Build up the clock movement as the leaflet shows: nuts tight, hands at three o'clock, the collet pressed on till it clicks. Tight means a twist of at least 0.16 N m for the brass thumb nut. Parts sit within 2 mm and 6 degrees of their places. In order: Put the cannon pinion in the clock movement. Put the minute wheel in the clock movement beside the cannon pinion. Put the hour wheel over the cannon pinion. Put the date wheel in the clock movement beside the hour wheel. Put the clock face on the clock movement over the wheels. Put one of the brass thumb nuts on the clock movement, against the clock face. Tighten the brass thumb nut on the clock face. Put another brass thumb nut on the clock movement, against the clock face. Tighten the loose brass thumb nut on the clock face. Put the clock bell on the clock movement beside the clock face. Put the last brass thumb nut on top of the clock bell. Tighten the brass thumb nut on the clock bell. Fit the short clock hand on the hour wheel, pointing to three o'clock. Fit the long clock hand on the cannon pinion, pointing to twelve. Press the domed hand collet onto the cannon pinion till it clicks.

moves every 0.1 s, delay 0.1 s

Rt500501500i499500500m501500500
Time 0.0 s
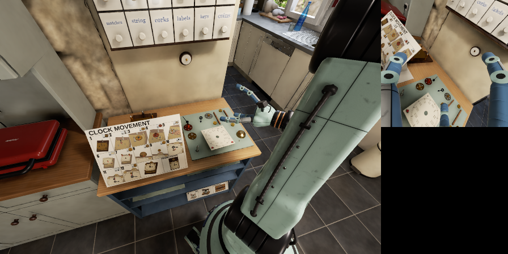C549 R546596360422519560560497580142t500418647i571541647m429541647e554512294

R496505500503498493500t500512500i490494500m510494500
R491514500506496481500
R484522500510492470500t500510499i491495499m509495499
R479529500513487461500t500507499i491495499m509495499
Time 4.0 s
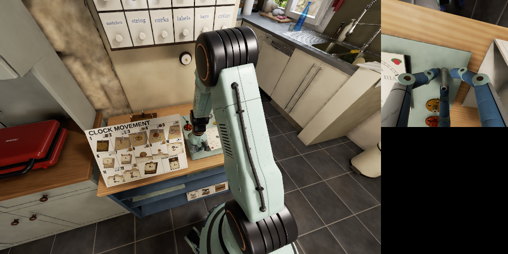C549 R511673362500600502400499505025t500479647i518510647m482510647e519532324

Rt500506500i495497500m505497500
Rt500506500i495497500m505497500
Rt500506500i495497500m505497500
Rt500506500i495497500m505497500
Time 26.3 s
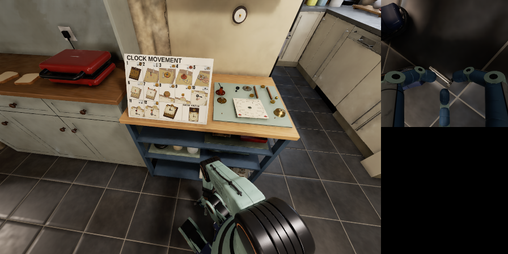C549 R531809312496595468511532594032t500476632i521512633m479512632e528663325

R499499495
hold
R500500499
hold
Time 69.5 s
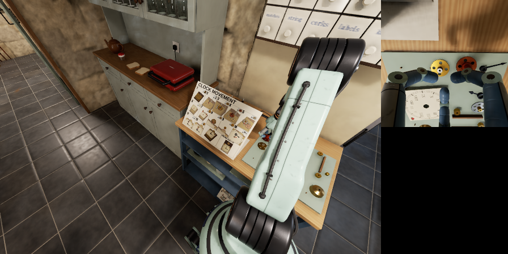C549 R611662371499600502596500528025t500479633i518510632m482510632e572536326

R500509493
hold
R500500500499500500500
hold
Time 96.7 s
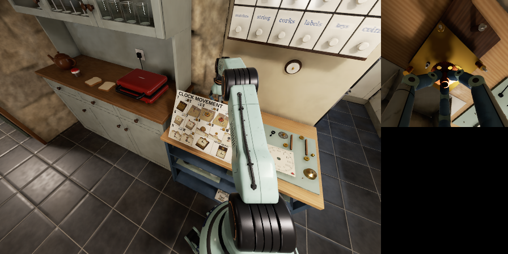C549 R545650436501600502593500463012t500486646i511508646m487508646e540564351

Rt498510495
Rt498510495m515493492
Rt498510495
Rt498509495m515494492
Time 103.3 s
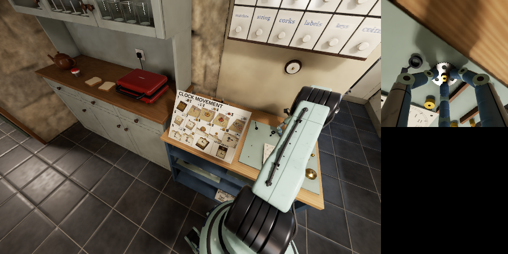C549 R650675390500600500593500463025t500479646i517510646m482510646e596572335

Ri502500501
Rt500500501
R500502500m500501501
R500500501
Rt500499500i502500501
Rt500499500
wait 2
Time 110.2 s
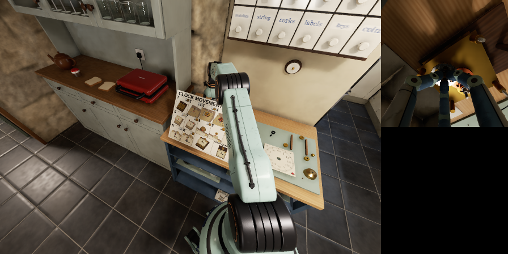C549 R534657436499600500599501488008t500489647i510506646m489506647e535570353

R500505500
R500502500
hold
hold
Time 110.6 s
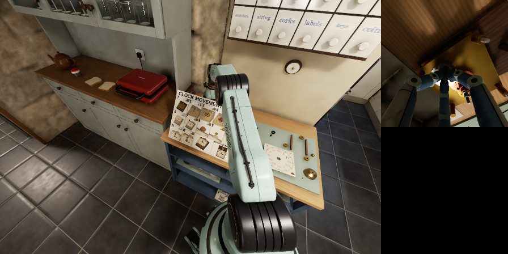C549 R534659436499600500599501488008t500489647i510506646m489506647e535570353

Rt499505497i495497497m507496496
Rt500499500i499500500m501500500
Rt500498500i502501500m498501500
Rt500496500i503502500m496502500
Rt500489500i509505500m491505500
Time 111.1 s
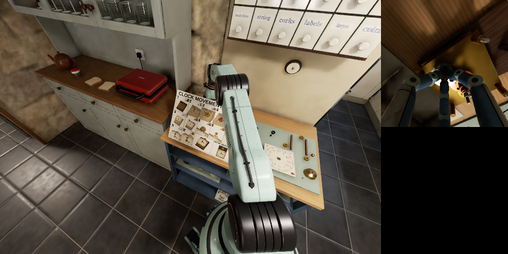C549 R534659436499600500599501488012t500486647i512507646m487507646e535570353

Rt500480499i521512499m479513499
Rt500465498i534519498m468519498
Rt500456496i544525496m458525496
Rt500466499i530517499m470517499
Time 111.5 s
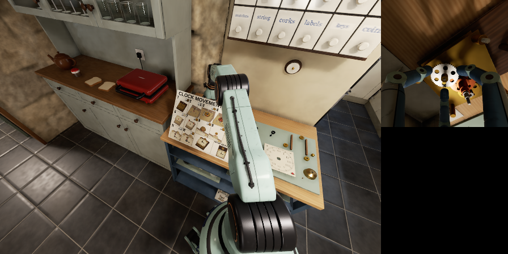C549 R534659436499600500599501488082t500451645i543524646m458525646e535571353

Rt500485501i513508501m487508501
Rt500499502i500500502m499500502
Rm503498502
hold
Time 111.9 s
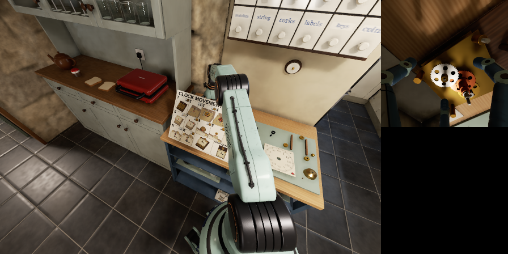C549 R534659436499600500599501488111t500437646i555532646m445532647e535571353

hold
R500494500
R500484500
R503476499
R508472497501500500500
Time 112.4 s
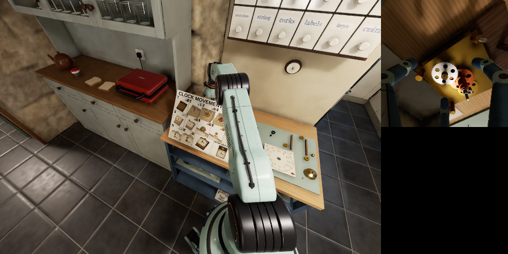C549 R535655436499600501599501488110t500437646i555532647m445532647e536567352

R519476491504501499500
R534487485507502498500
R543495480509503498500
R548499478511503498500
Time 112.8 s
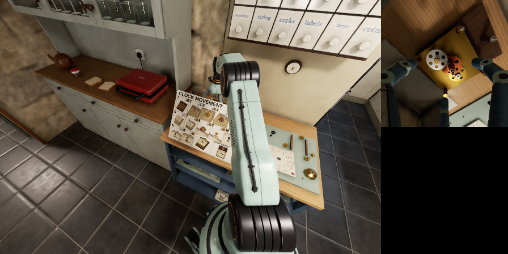C549 R546647432501600508599500486110t500437646i555531647m445531647e541551344

R548500478510503497500
R547501477509503497500
R546502475507503498500
R543502473505503498500
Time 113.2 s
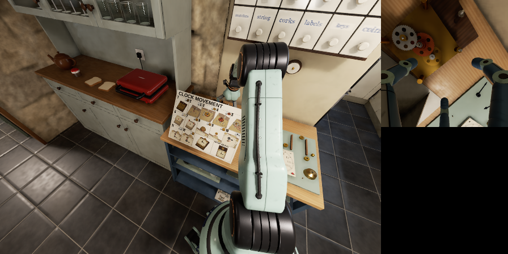C549 R567647422505597523598500481110t500437646i555531647m445531647e548539335

R543502471504503498500
R543502469503503498500
R540502469501503498500
R540502467500504498500
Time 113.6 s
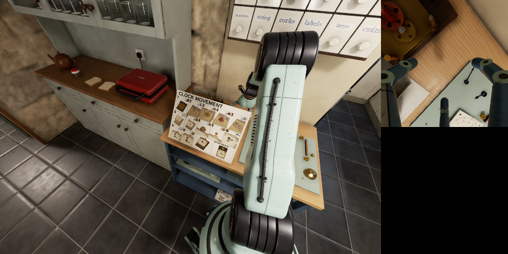C549 R586648409508595529597499477110t500437646i555531647m445531647e555533328

R539502466499504498500
R538503465498503498500
R536503465498503498500
R535504463497504498500
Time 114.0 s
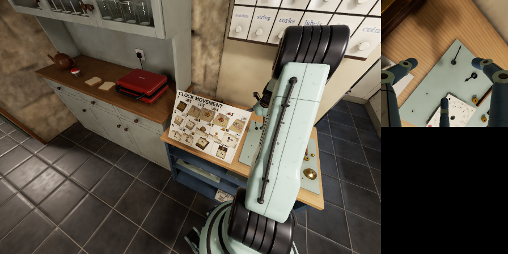C549 R603649394512596527596496472110t500437646i555531647m445531647e562529322

R534505462495504498500
R533506461494504498500
R531506460493504498500
R529507458491504498500
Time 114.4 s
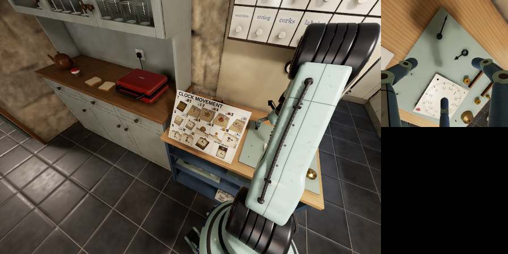C549 R618651376516597520594491467110t500437646i555531647m445531647e568528318

R527508458490504498500
R525509457490503498500
R524510457489503499500
R524510456488504499500
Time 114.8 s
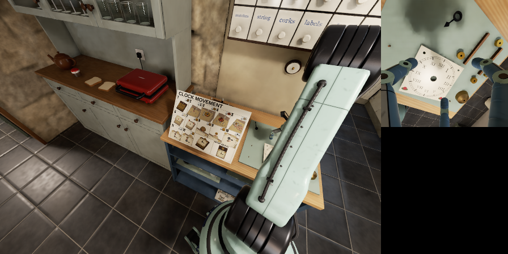C549 R630655357518598505592485464110t500437646i555531647m445531647e575529315

R520511463490504498500
R514514474493503498500
R508512486496501499500
R503506495
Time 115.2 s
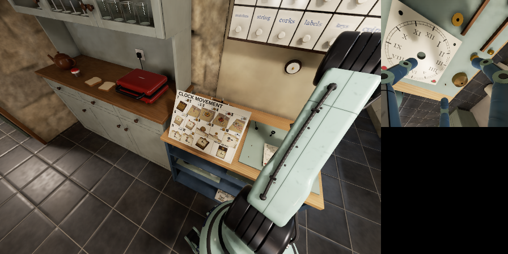C549 R638660342520598492590479462110t500438646i555531647m445531647e580532315

R501501499499500499500
hold
hold
hold
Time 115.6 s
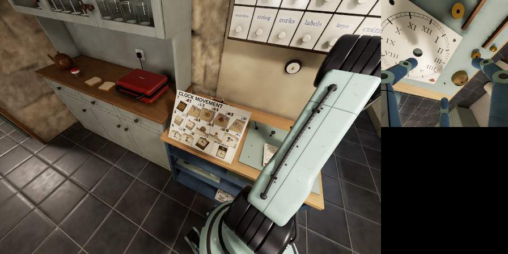C549 R638661342520597491590478462110t500438646i555531647m445531647e581532316

R501509501500500501500
R502518502499500502500
R502522502499500502500
R500521501
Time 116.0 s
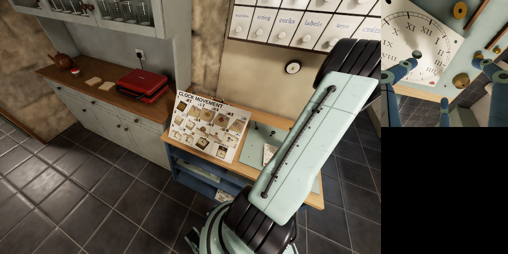C549 R639666342519598490590479462110t500438646i555531647m445531647e584537318

R500516500
R500511499
R500508500
R499506500
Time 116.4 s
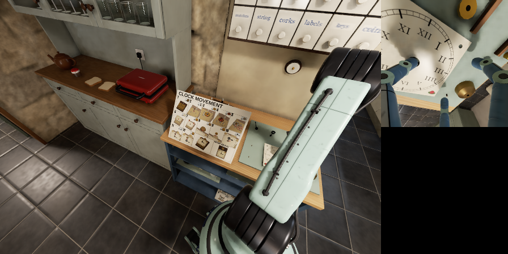C549 R639672342518598490590480462110t500438646i555531647m445531647e586540321

hold
hold
hold
R499501497
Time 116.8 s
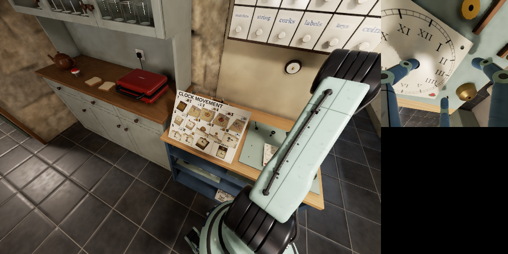C549 R639673342518598491591480462109t500439646i555531647m445531647e586540321

R497499494500500500500t500498501
R495500492500500501500
R493501492501500501500
R492501491501500502500
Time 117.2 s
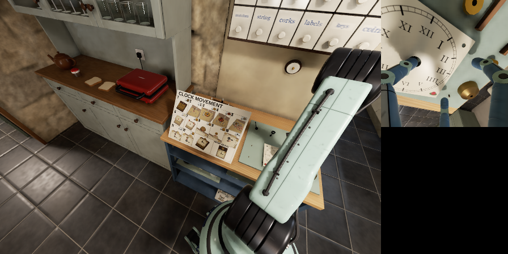C549 R637673340517598491591481462110t500437647i555531647m445531647e586539319

R492501490501500503500
R493501492
R494501494501500502500
R496501496t500500499
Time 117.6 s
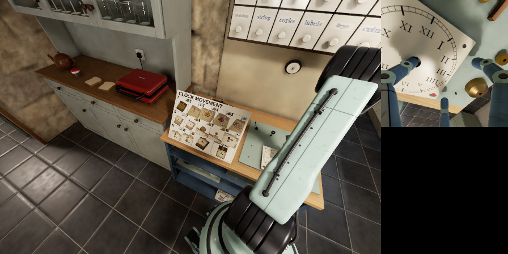C549 R634674336513599493591485462110t500437647i555531647m445531647e586537317

hold
hold
R502504499503501507500
R503507498506503512500
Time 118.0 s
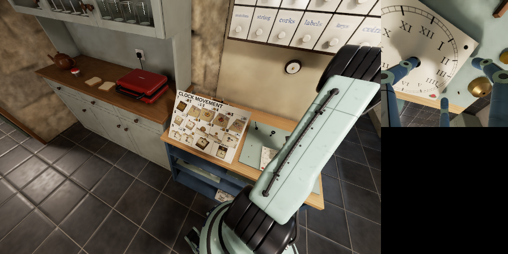C549 R633674335511599494591488461110t500437646i555531647m445531647e588538316

R502505496505508509500
R499502493503513504500
R496500492501516501500
R496500492500518500500i499500500
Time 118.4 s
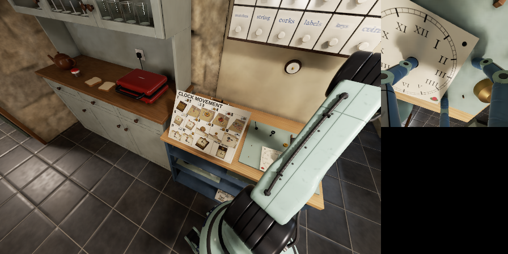C549 R633676333500600500585500448110t500437646i555531647m446532647e592539314

R495500492500518500500
R494500492500517500500
R493500493499517500500m500499499
R492500494499517500500
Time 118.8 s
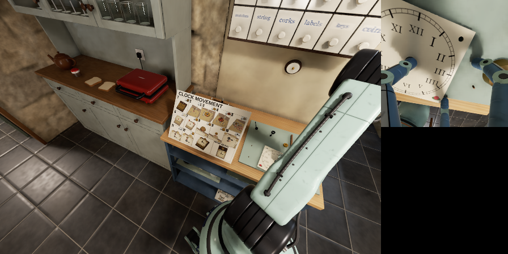C549 R631676330500600500568500427110t500437646i554531646m446532647e591537313

R492500494500518500500t500501500
R492500494500517500500t500501501m500499500
R492500495500517500500t500502501
R491500496499518500500
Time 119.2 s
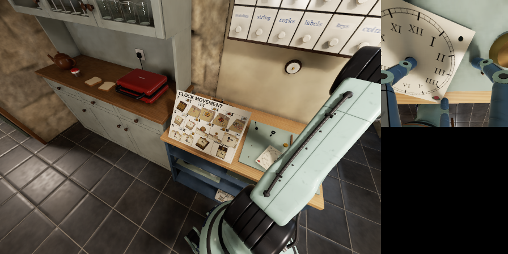C549 R627676327500600500547500412110t500437647i554531646m446532646e590536312

R491500497499518500500
R490500497500517500500
R490500498500517500500
R491500498500517500500
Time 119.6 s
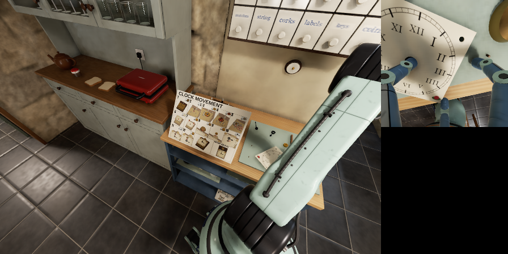C549 R623676326500600500521500402109t500438647i554531646m446532646e588534312

R491500499500516500500
R490500499499517500500
R491500499499516500500
R493500500500513500500
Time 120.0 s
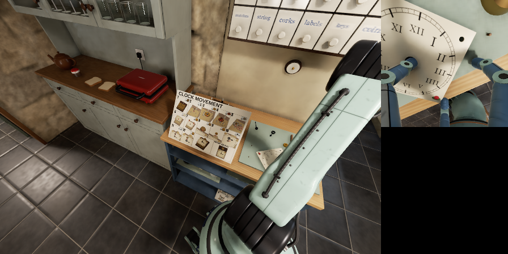C549 R619676325500600499495499400109t500438647i554531646m446532646e586533313

R495500500500508500500m500498500
R498500500t500501499
Rm500498501
hold
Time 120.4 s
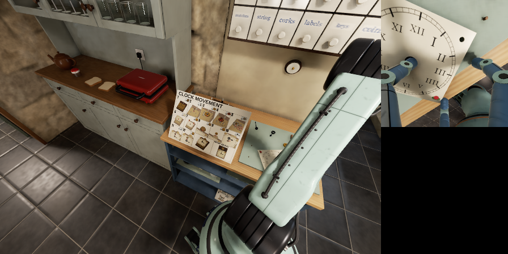C549 R617676325500600500485500401109t500438647i554531646m446531646e585533313

Rm501499501
R499498495497498501500
R498496490493496502500
R499496486492496501500t500501501m500501500
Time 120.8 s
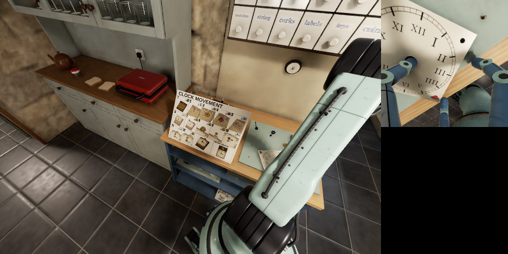C549 R617675323499600495488494401109t500438646i554531646m446530647e585533313

R499497484493497501500m500501499
R500498483494498501500
R502499483496498501500
R503500485498499501500
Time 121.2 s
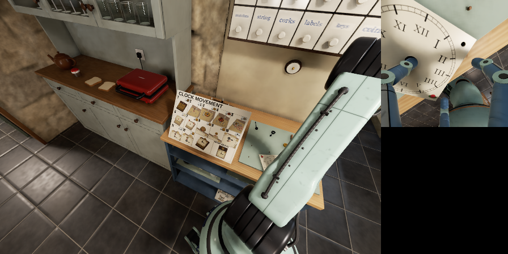C549 R617674315498599486492486401108t500438647i554531646m446531646e586532311

R504500486
R504500486499500500500t500499500
R504501487
R503501488
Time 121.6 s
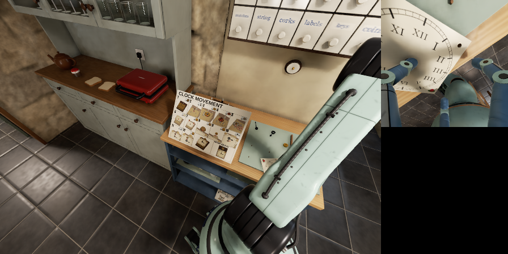C549 R619674309497599486492485401110t500436647i554531646m446531646e588532309

R503501487t500502500
R503501487
R503502488t500503500
R502503490t500503500
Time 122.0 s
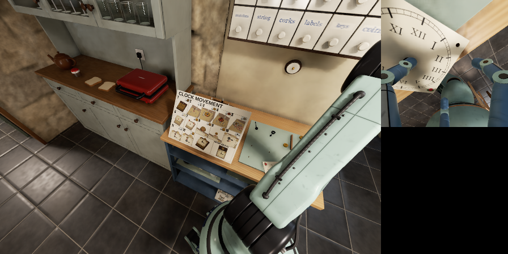C549 R620674304497599486492486401110t500436646i554531646m446531646e590531306

R502504490
R501505489
R500506487t500506501
R500506487t500508501
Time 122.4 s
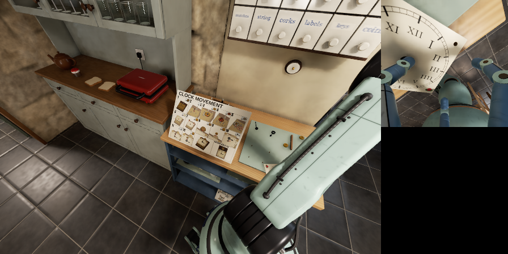C549 R621674300498599487493487401113t500431645i554531646m446531646e592531303

R500506487t500512502
R500504488t500507501
R499502490
R500501494
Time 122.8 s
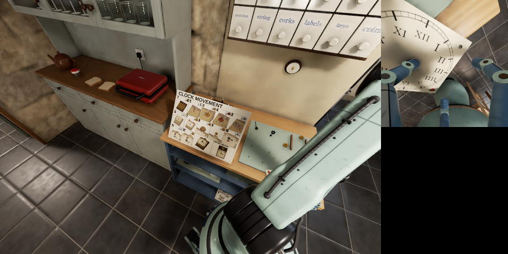C549 R620676294497599486492486401106t500442647i554531646m446531646e594532301

Rt500499500
Rt500498500
Rt500497500
R500500500t500496500
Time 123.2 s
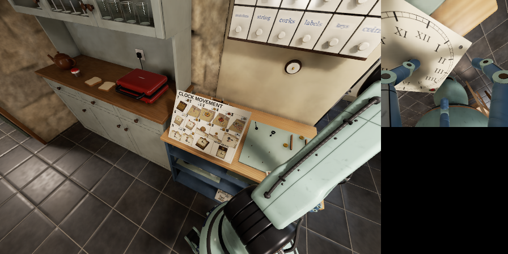C549 R620676294497599485492485401106t500442647i554531646m446531646e594532301

R499496500t500496500
R499490499t500496500
R499484497
R498482496
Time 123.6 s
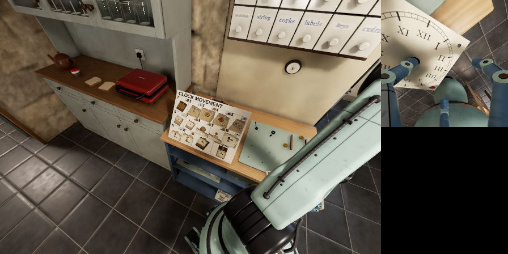C549 R620672293497599485492485401109t500437647i554531646m446531646e591529299

R499488497t500500499
hold
R500500500
hold
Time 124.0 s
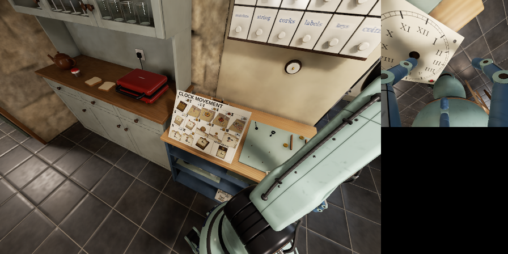C549 R620669292497599485492485401109t500437646i554531646m446531646e589526298

R501499500501500500500t500506500i494497500m506497500
R506492499506499500500t500512500i489494500m511494500
R511486497513499500500t500512500i489494500m511494500
R508490495518499500500i489494500m511494500
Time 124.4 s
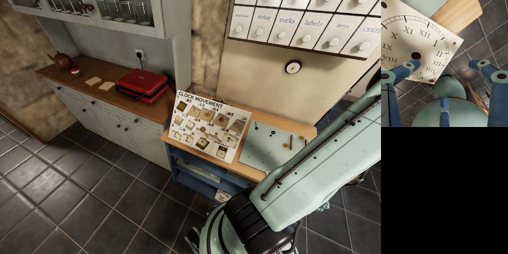C549 R622666292497600494493494400089t500447646i546527646m455526646e588524292

R503497494520498500500t500504500i490494500m511494500
R501501494521497499500t500503500i490494500m510494500
R501502494524497499500t500507500i491495500m505497500
R502502492528497498500t500512500i496497500m504497500
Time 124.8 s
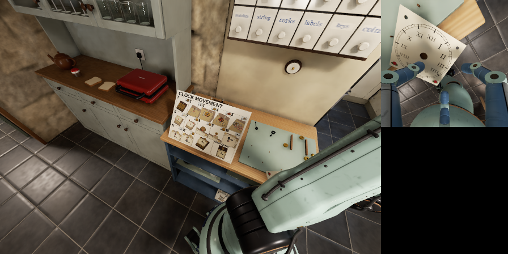C549 R623665290497597526497526403069t500453646i534520647m466520646e594524279

R502503491531497497500t500505501i499499500m501499500
R502505491532498497500t500506499i490494497m512493497
R501507491532498497500t500502500i499499500m501500500
R499509491532498497500t500510498i489494497m510494497
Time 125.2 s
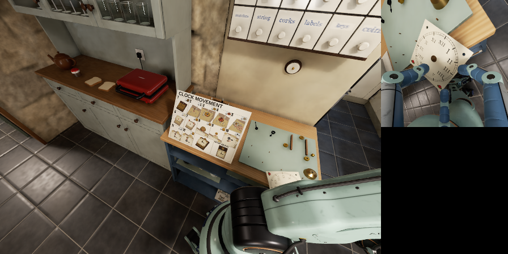C549 R623667287498574567501567426052t500461646i528516645m472516645e609535256

R498512491532499497500t500501500i503502501m497502501
R498514491532500497500t500501501i503502501
R497517491531501497500t500498501m495503502
R495521491532502497500
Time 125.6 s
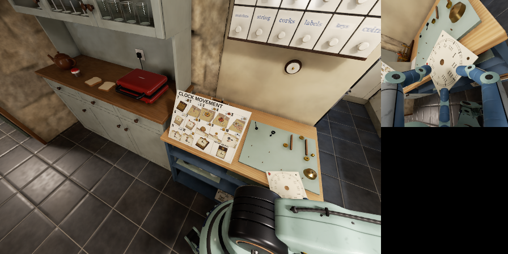C549 R622672284500534594506594466054t500464647i530517646m470517646e622563231

R495523492532502497500
R495524493531501498500
R495524498525501498500
R497524503518501499500
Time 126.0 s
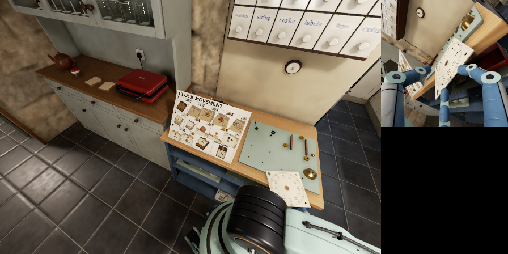C549 R620681282503490599509599510055t500464646i531518646m469518647e625601221

R499515504509501500500
hold
hold
R498499510
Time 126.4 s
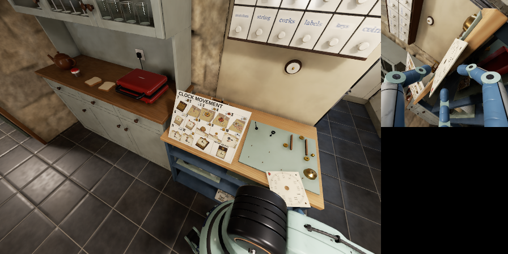C549 R620684283503482598509598518055t500464646i531518646m469518647e626609223

R497498519499500501500
R498497522
R499497519
R500497516
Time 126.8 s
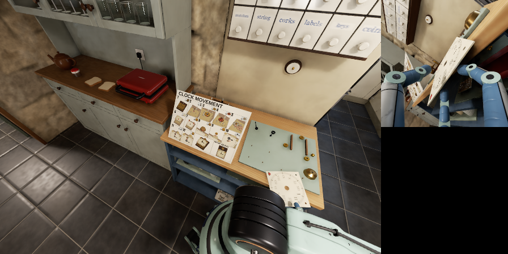C549 R619683291503483598508598517055t500464646i531518646m469518647e630608231

R501496513
R500498508
hold
R500500500
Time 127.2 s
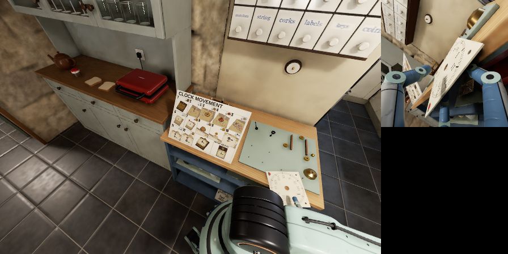C549 R619682295503483598508598517055t500464646i531518646m469518647e631608235

hold
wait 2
Rt500508503i493496501m507496501
Rt500510502
Rt500512501i493496501m508495501
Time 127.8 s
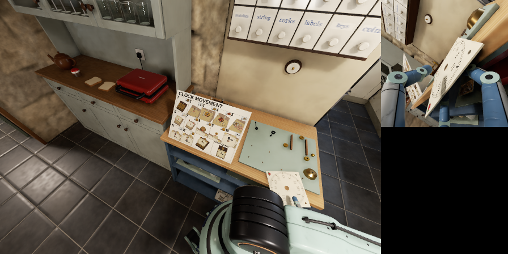C549 R619682295503483598508598517045t500470649i527515647m473516647e631607235

Rt500515497i492495499m509495499
Rt500516496
Rt500516496i495497499m505497499
Rt500514496i493496499m506496498
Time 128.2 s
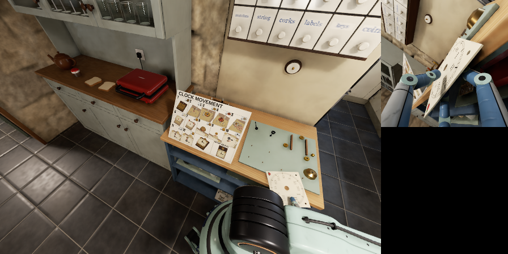C549 R619682295503483598508598517022t500488645i520512647m481511647e631607235

Rt500514495i493495499m506496498
Ri493495498m505496498
Rt500514494i495495498m503496498
Rt500514493i497494497m501495498
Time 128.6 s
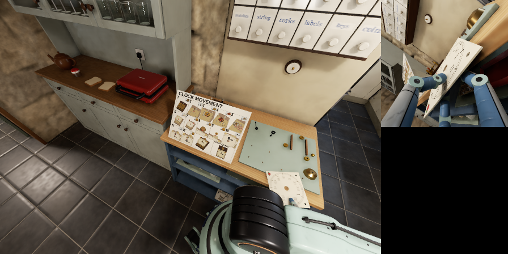C549 R619682295503483598508598517013t500497643i516512647m484512646e631607235

Rt500515493i499493497m499494499
R500499500t500516490i502492497m498492499
R500495500t500517489i503490497m497489499
R500490500500500501500
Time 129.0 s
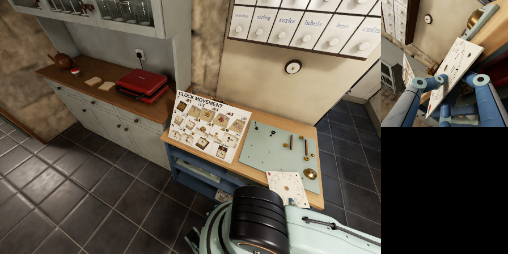C549 R619681295503483598508598517013t500500644i517513646m483513647e631606235

R500484500499500502500
R500479500498500503500
R500477500498499503500
R501476499498499503500
